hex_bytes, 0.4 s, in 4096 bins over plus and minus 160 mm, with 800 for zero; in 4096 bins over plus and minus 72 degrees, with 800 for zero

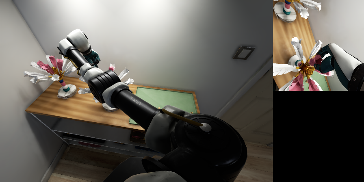R -259 432 606, 32 93 -17, -32 28 91, 17, tips 14 29 124, 24 63 125, 6 59 125, -10 43 56, -22 42 51. Base. Head -46 46. Camera 1552, 0 72 69, 100 0 0

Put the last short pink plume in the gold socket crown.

80580186D800800800F9C800800800800800800800800800800800800800800800800800800800800
